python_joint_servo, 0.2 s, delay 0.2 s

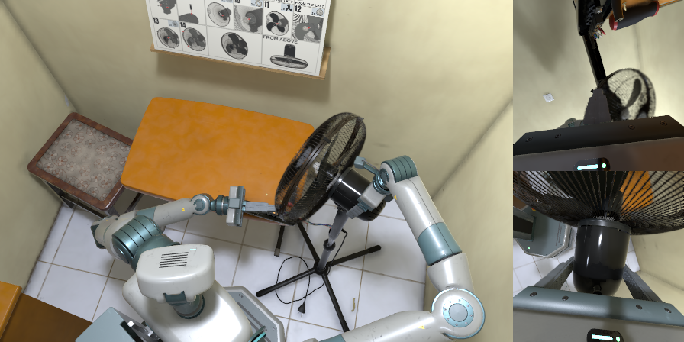R joints 112 32 -100 97 -66 80 -31, 607 -106 982, 0 19 -98, 100 6 1, 108. L joints -11 37 -17 130 -84 19 -71, 469 102 806, 60 -80 8, 78 61 14, 0. Torso joints 571. Base. Camera 39 -265 2259, 30 32 -90, 69 -73 -3
right.servo_j([1.963, 0.565, -1.747, 1.688, -1.147, 1.399, -0.541])
right.gripper.move(0.108)
left.servo_j([-0.201, 0.642, -0.303, 2.271, -1.458, 0.331, -1.238])
left.gripper.move(0.000)
torso.move(0.571)
base.move(0.000, 0.000, 0.000)

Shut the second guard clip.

right.servo_j([1.961, 0.570, -1.744, 1.691, -1.146, 1.396, -0.549])
right.gripper.move(0.098)
left.servo_j([-0.204, 0.589, -0.358, 2.262, -1.530, 0.310, -1.278])
base.move(0.000, 0.000, -0.001)
